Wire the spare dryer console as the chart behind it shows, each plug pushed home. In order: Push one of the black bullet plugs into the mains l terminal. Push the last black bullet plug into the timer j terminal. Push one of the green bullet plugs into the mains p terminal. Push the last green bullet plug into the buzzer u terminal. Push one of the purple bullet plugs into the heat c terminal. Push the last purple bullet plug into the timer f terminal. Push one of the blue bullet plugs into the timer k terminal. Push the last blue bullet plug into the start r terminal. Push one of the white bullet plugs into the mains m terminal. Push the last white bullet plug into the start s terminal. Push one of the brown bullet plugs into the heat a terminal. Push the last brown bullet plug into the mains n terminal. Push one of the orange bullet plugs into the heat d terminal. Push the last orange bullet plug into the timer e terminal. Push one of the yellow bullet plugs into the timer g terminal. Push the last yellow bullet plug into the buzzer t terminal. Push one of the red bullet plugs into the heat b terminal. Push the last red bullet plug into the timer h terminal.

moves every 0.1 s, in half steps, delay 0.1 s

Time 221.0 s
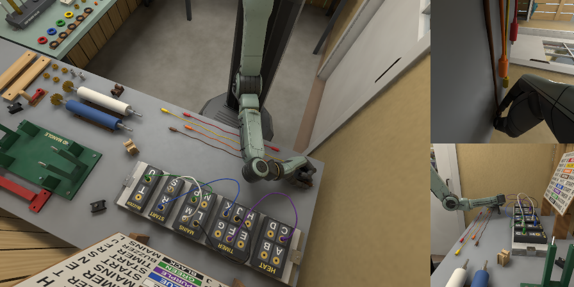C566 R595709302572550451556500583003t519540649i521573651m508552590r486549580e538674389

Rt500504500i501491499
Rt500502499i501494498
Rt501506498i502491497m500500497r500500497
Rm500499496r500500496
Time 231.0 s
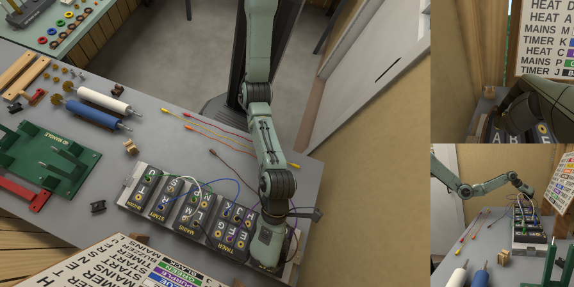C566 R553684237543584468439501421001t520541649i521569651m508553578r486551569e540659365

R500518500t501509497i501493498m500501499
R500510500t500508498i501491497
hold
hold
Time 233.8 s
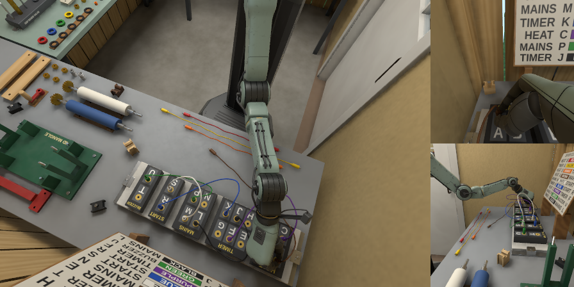C566 R553692237547582467438504422000t519543648i522568650m508554576r486552568e539659366

hold
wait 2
R504528502t503522492i504478491
R502522501t500501500i500499500
R502514501503500499500t500499500i499500500
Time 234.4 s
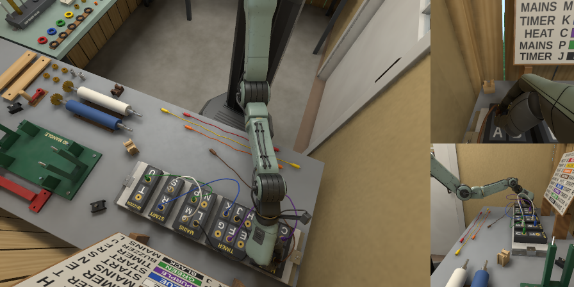C566 R552692237547582468438505422000t521542648i525568651m508554576r486552568e539659366

R503504499i497501500
R499494502500500500500t499500499i499500499
R496484505t500500499
R487468509t500496500i499504499m500500501r500500501
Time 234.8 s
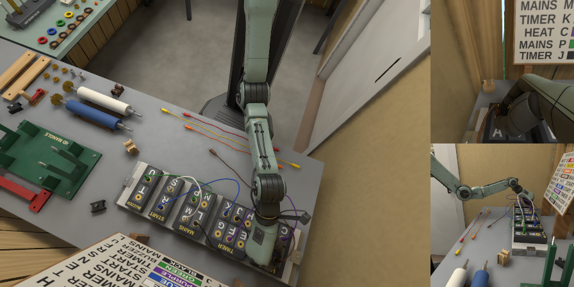C566 R552691237548582468438506422003t519541648i522571651m508554576r486552568e539660367

R481454513t500493501i499508499m500500502r500498505
R478444514502500505500t500494501m500499508r500497508
R482438511506498511500i499504500m500499506r500497508
R489440506509496519500m500499509r500499506
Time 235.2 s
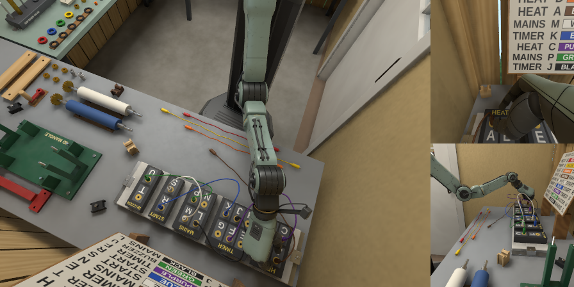C566 R548679240544584469438504421012t519535649i521578650m508553582r487549575e538659366

R497448503514494526500m500500506r500500504
R501452503517494530500m500500506r500500503
R501456507518494532500
R496462523518494532500
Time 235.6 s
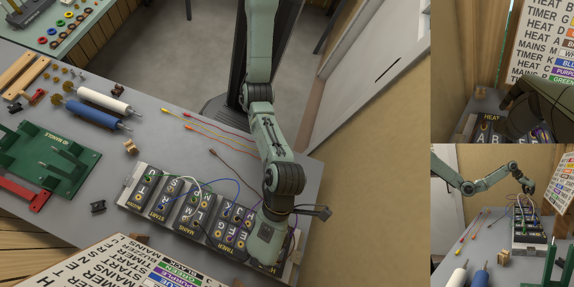C566 R546669242526595481441500419012t519534649i520578650m508552589r487549579e542651358

R488466541518494532500
R481476557518494532500
R476488568520496533500
R475498574521496531500
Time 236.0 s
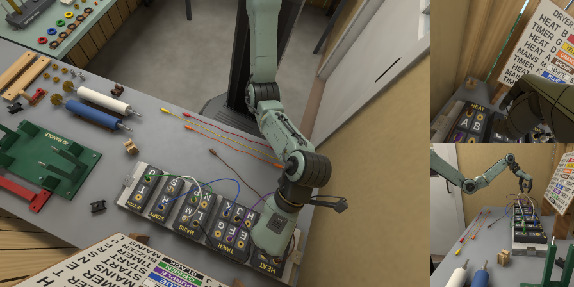C566 R541664254502600495445497417012t519534649i520578650m508552589r487549580e545651359

R474500578521496531500
R471504579521496531500
R471504579523498532500
R470504581523498532500
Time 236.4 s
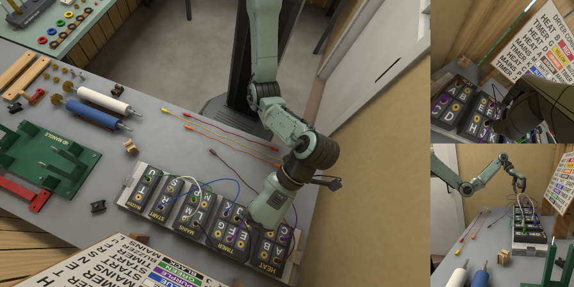C566 R534663272478597509447497415012t519534649i520578650m508552589r487549580e548657365

R470504581523498532500
R469504583523500532500
R469506583523500532500
R470516581522500530500
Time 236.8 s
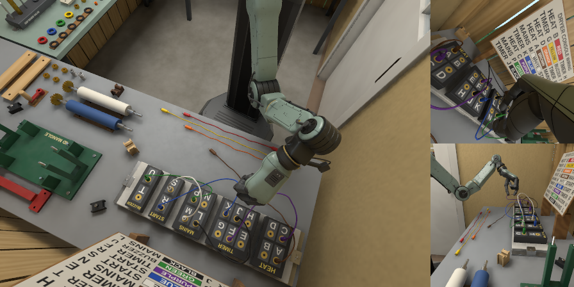C566 R525664294454585525449498414012t519534649i520578650m508552589r487549580e550664373

R471530579522502530500
R471550575521504527500
R474568567518502523500
R476578564516502523500
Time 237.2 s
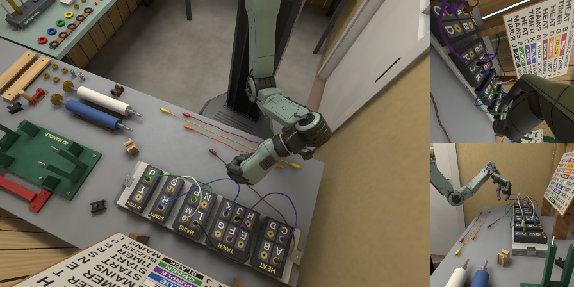C566 R519673308441572536448500415012t519534649i520578650m508552589r487549580e549673387

R476584564516504523500
R477586562514504522500
R477586560513504519500
R475576555512504517500
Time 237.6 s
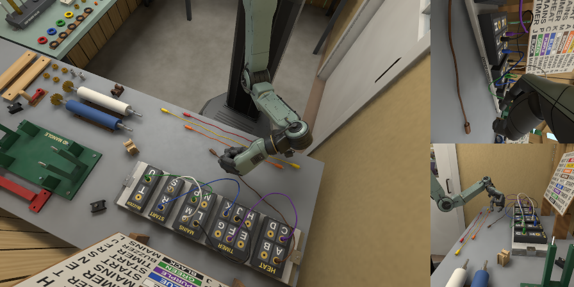C566 R514691322431558545446500416012t519534649i520578650m508552589r487549580e546680403

R476564548509504513500
R481542533506502507500
R485524518503500503500
hold
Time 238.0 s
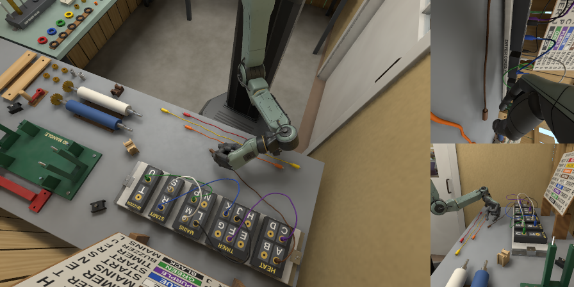C566 R509701330428550548444500417012t519534649i520578650m508552589r487549580e544682411

R499502502
hold
hold
R495512502
R489526504
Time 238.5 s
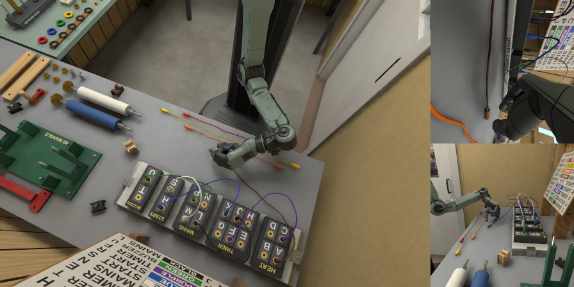C566 R508702331428550548444500417012t519534649i520578650m508552589r487549580e543682412

R486532507
R489532506
R494524504
R499514502
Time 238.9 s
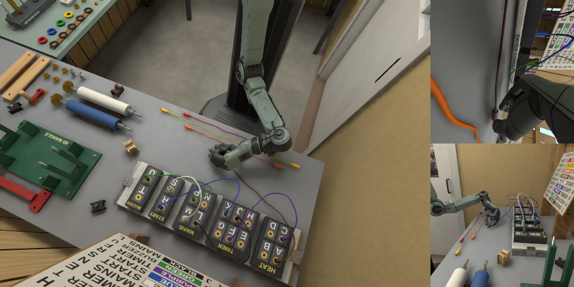C566 R506708332428550549444501417012t519534649i520578650m508552589r487549580e542683414

R500506500
hold
hold
Rt500504500i500497500
Rt500505500i500496500
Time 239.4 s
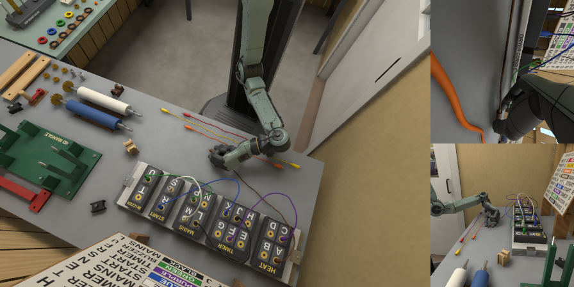C566 R506709332428550548444500417012t519534649i520578650m508552589r487549580e542683414

Rt500505500i500495500
Rt500505500i501494500
Rt500505500i501493500
Rt500505500i501492500
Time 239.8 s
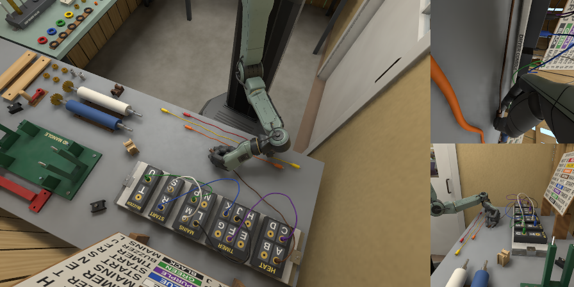C566 R506709332428550548444500417005t519540649i521575651m508552589r487549580e542683414

Rt500505500i501491499
Rt500500499
Rt500504498i501492497r500500499
Rt501507498i502489497m500500496r500500496
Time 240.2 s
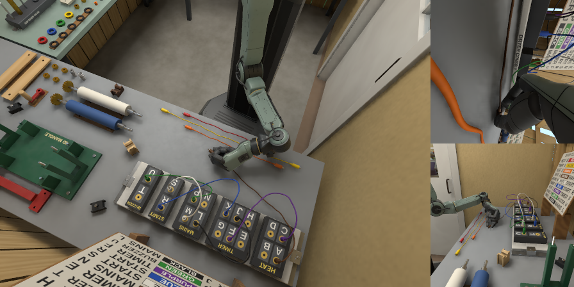C566 R506709332428550548444500417001t519542649i521572651m508553589r487549579e542683414

Rt501508498i502491497
Rr500500496
Rm500500496r500500497
Rt501506498r500500497
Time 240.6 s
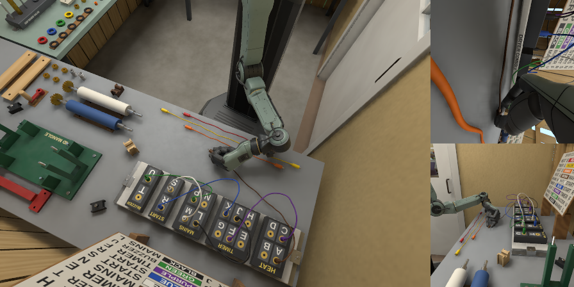C566 R506709332428550548444500417000t519543649i521572651m508553585r487549575e542683414

Rm500500496r500501497
Rm500500496r500501497
R499500502
R501492503m500501497r500501498
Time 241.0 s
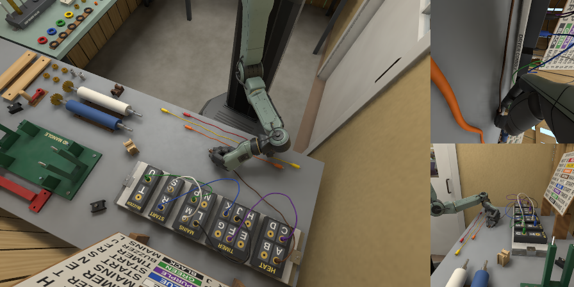C566 R506709332428550548444500417000t519543648i521571651m508553580r487550571e542683414

R501484503
R493474497499500502500t501504499i500494498
R481468494497498503500m500499502r500500501
R464468488491496505500i500495499r500500502
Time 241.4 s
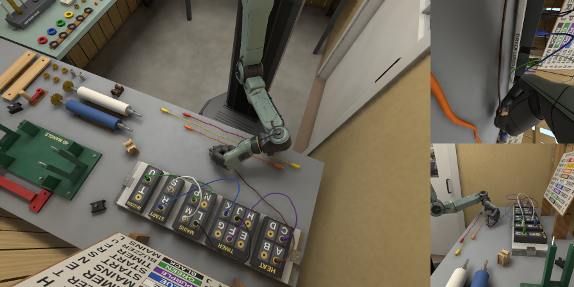C566 R505705331428550548444499417001t519542649i521570651m508554578r486550570e542683414

R442472483486494507500m500499503
R424476479482492510500r500499502
R412478476479492512500
R409480474476490513500t501506498
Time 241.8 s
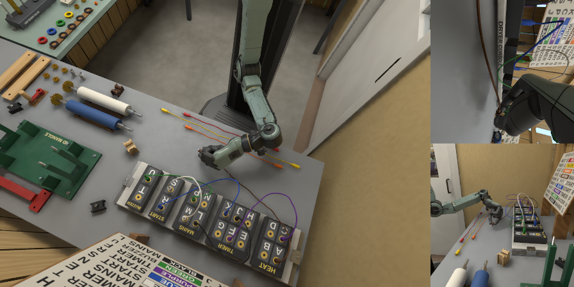C566 R488698326422551537449485415001t520542649i521570651m509553581r487549572e539683417

R407480473478488514500t501507498i501494498
R407482473478488514500t501508498i501493498m500500499r500501499
R409482474476490513500m500501498r500501498
R415484475479490512500m500501497
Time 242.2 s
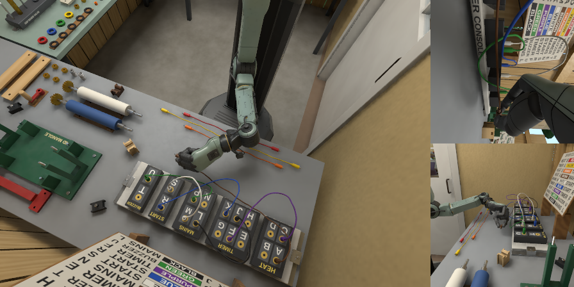C566 R470694320416548525457468416000t520542648i521570651m509553581r486550572e536683419

R424488474482490511500t501507498r500501498
R439498479485492509500
R460506486490494507500
R478510490494496504500
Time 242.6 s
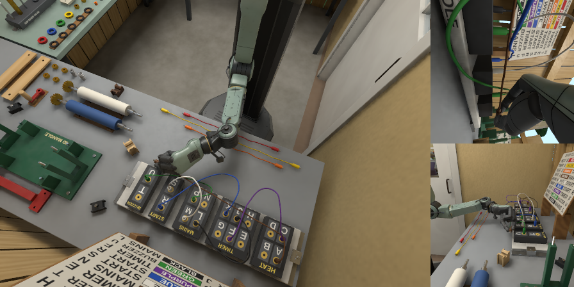C566 R455692315412545515464455418000t520543648i521571651m509554579r486551570e534683417

R490508493t500506499
Rt501504499i501495498m500500501r500499501
Rm500499502r500499502
R500502500t500505499i501494499m500499503
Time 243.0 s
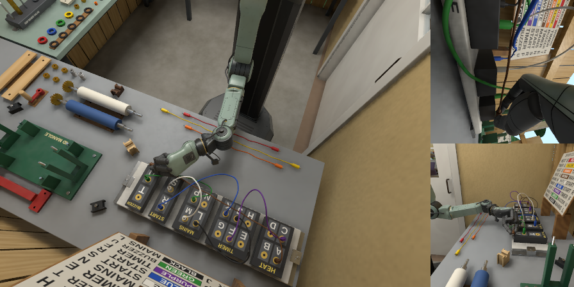C566 R453694313411544513465453419001t520542649i521570651m509554579r486551570e533683417

Ri501494499
hold
hold
hold
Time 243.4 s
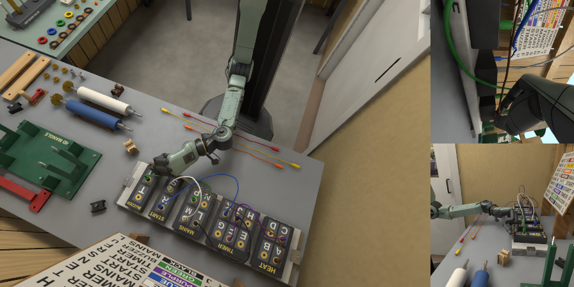C566 R453694313411544513465453419001t520541649i522570651m509553581r486550572e533683417

hold
hold
R498502499499500497500
Rm500500501r500499501
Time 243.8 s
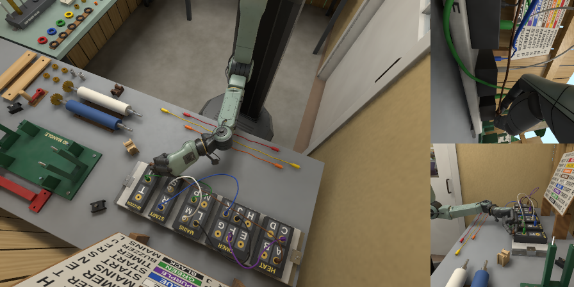C566 R453694313411544512465453419001t519541649i522570651m509553581r486550572e533683417

R498504499499498497500r500499502
R499504497497498497500t501505499m500500502
R498506499498498495500t501504499i500495499r500500502
Rm499500502r500500502
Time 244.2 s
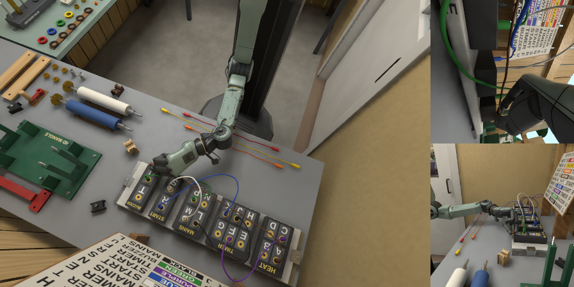C566 R453694313412547511465453419001t518542649i522570651m509553583r487549574e533683417

R498506499499498497500m499500502r500500502
hold
R498504499m500500502r500500501
Rr500500501
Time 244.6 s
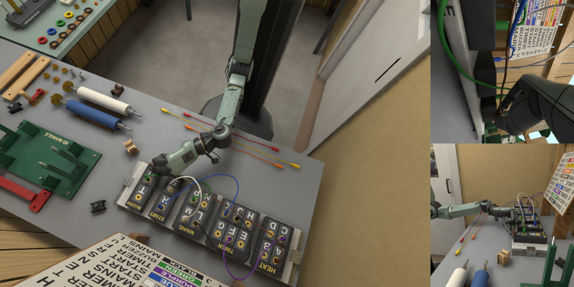C566 R452695313413548510465453419001t518542649i521570651m508553585r487549576e533683417

hold
hold
Rr500500501
Rt502506499i501494498m500500501
R500502500t503510498i502489497m500500499r500500499
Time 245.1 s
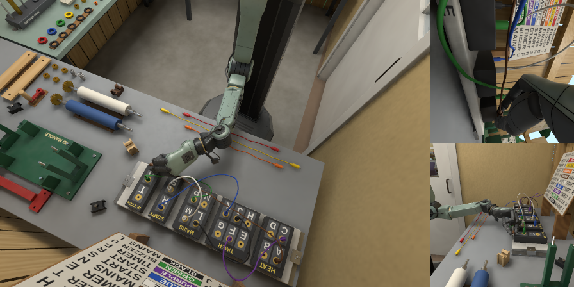C566 R452695313413548510465453419001t518541649i521570651m508552586r486549577e533683417

R501498503t503515496i503484495m500500497r500500497
R505486504501500498500t503518494i503481493m500500496
R508470506500498496500t503516495i503483494m500500496r500500497
R516454498499496487500t502511497i501488496m500500496r500501497
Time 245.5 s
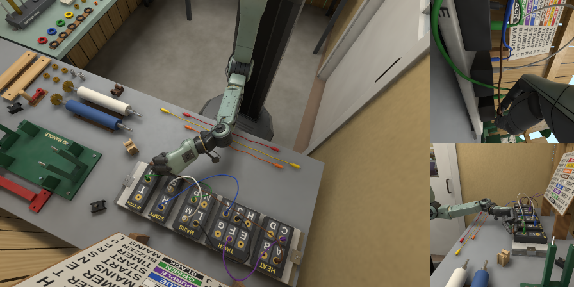C566 R453691314414550509465454419000t518542649i522569651m508553583r487549574e534683418

R524440491498496479500t502510497i501490497m500500496r500501497
R530430478499494473500t502512497i501489497m500500496r500501497
R534426469500490467500t502514496i502487496m500500497r500501497
R538422464500490465500t503515496i503485495m500501497r500501497
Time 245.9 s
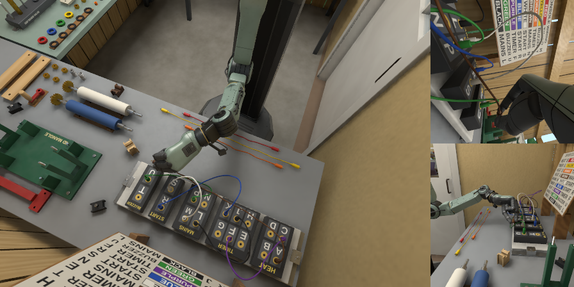C566 R460677309425566504461461417000t518542649i521569651m508553578r486550570e532682411

R538420464501490463500t503516495i503483494
R539418463499490462500t503518494i503482493r500501498
R540416461499490464500t503519494
R543422458500488465500
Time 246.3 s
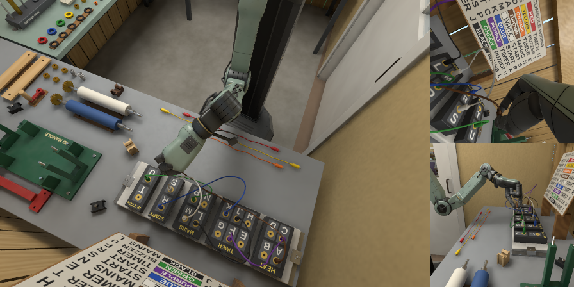C566 R470660301445584499459472413000t517542649i522568651m508554576r486552567e527675392

R549432454500488465500
R553450451500486465500
R557468447502486466500
R558486445502484466500
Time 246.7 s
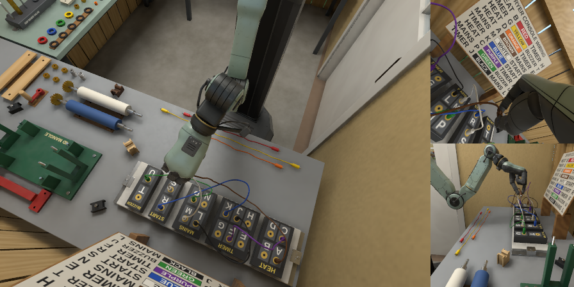C566 R483649290469595495463483409000t517542649i522568651m508554576r486552567e522665375

R558496445500484465500
R544502456498484466500
R530506467498482466500
R512520483498482466500
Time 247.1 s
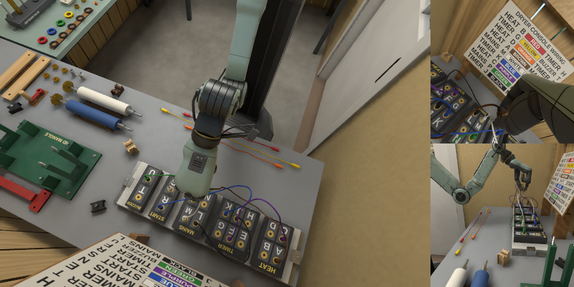C566 R495649280494600493472492404000t517542649i522568651m508554576r486552567e518659368

R498540495498484466500
R491562500497486463500
R489578500497486463500
R489586500497488463500
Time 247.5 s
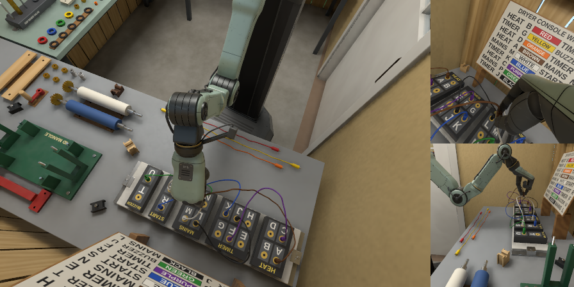C566 R496661279521598493483497401000t517542649i522568651m508554576r486552567e511661374

R491586500499488464500
R491582500498490466500
R491576500497492468500
R493568501499494473500
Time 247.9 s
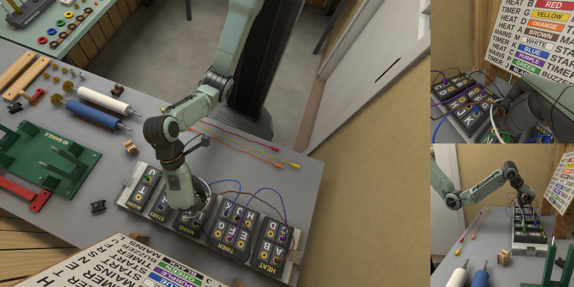C566 R496677279546589495492499400000t517542649i522568651m508554576r486552567e507664380

R495558502499496482500
R497542501498498490500
R497526501
R499512502t504516495i503484495
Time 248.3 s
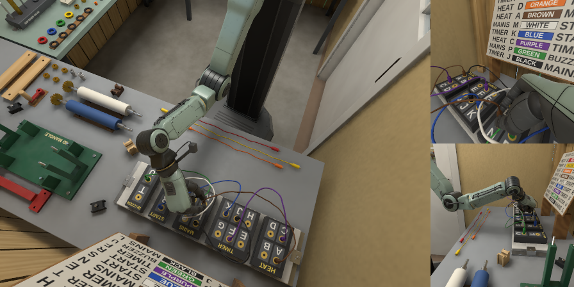C566 R495686279554584496495499400000t517542649i522568651m508554576r486552567e505665382

Rt503512497i502489497m500500499
R500502500t502510497i501490497
Rm501500500r500500501
Rm500500501
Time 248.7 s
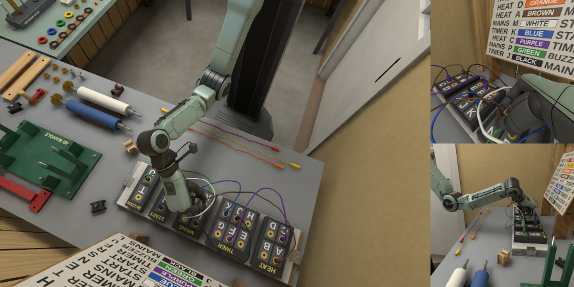C566 R495687279553584496494499400001t518542649i521569651m508554576r486552567e506665382

hold
hold
R500506500503500499500
R501512498505500498500
R501514498
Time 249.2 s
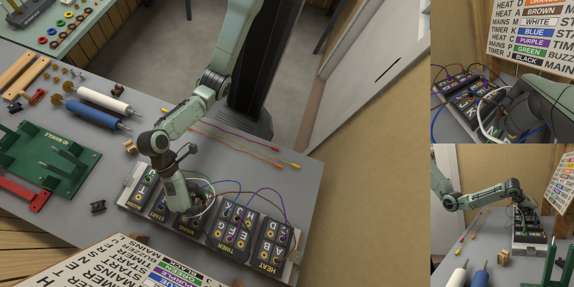C566 R495688279554584498494501400001t518541649i521569651m508554576r486552568e505664382

R500514500
R500512500
R500512500t502512497i502488496
Rt502514497i502487496
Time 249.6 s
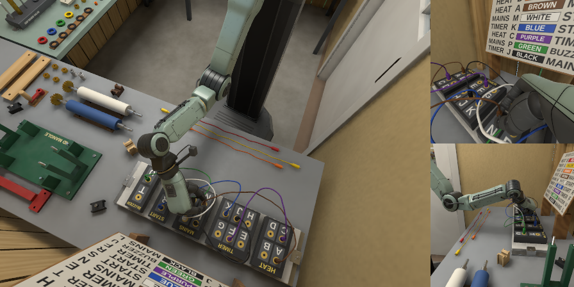C566 R495690279554584498494501400001t518541649i521569651m508554577r486552568e506664382

Rt502515496i502485495m500500499r500500499
Rt503517495i503484495
Rt502519494i503482494
Rt503523492i504478491
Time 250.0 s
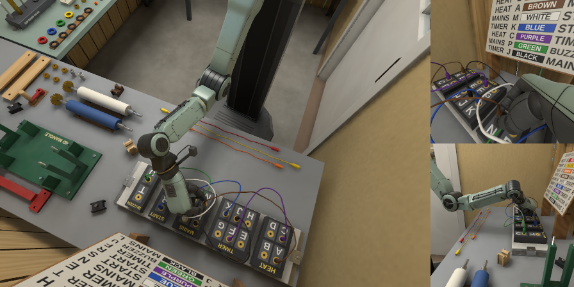C566 R495690279554584498494501400000t519542649i522569651m508554576r486552567e506664382

R500510500t504532487i505468485m500500501r500500501
Rt505536485i507465483
R499512502
R502516501m500500499
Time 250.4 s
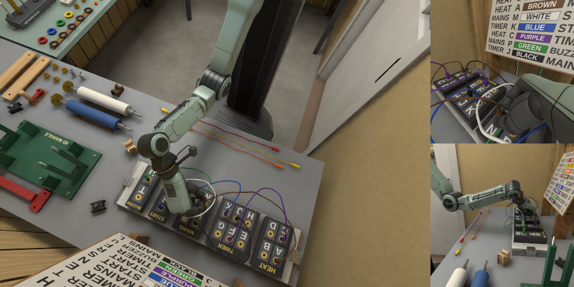C566 R495690279554584497494501400000t519542649i522568651m508554577r486552568e506665382

R501522503r500500499
R501526503
R501528503
R501524503
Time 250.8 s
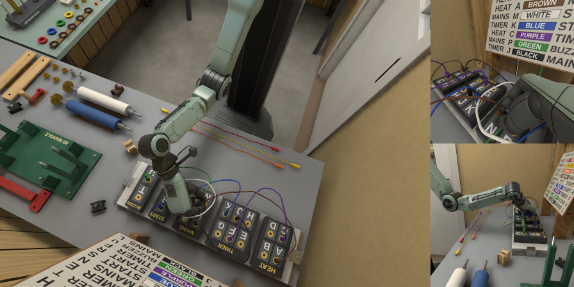C566 R495691279554584497494500400000t519542649i522568651m508554576r486552567e506665382

hold
R501524503
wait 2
R501520503t504532487i506469486m500500501r500500501
R502514501t502517493i503485493m500501504r500498505
R500510500t501499498i500503498m500499510r500500508
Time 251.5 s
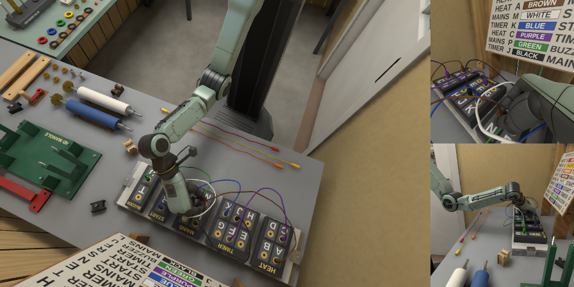C566 R495691279554584497494500400000t519542649i522568651m508554577r486551569e506665382

R498502499500500500500t501492499i499510499m500499508r500497510
R494488499t500492500i498510500r500498508
R487474501t499492501i498509501m500500503
R475452502i499503500
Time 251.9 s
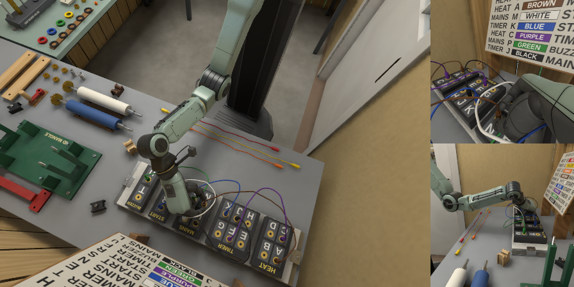C566 R494689279554584497494501400013t520534649i521578650m508553585r487548579e505664382

R466432502t499497500m500500503
R458416501i500499500m500500502
R453406503t499501499m500500502
R460402506t500503500m500500502
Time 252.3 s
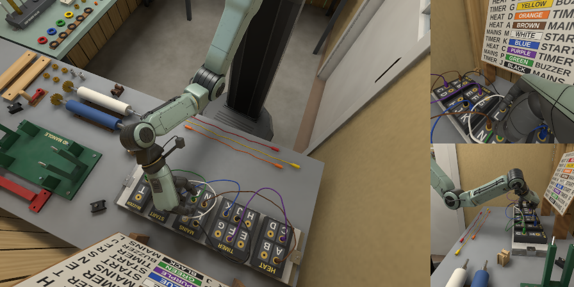C566 R484669280554584497494500400015t519532648i520579650m508553588r487548580e498658377

R469400510i500499500
R483400519
R500408529
R519428541
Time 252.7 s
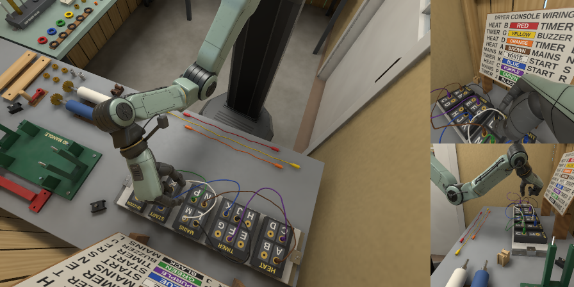C566 R482648285554584497494500400012t519534649i520578650m508553589r487548580e492651373

R533450552498498499500
R545478555495492502500
R551498552489486506500
R549508537482482510500
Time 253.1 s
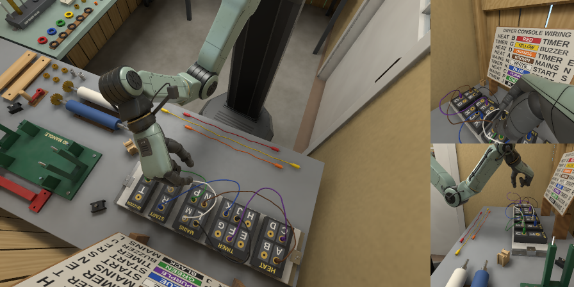C566 R490643295551586495498495400012t519534649i520578650m508553589r487548580e495657378

R546512525478476510500
R545512518477474512500
R544512515477474512500
R543512517475474513500
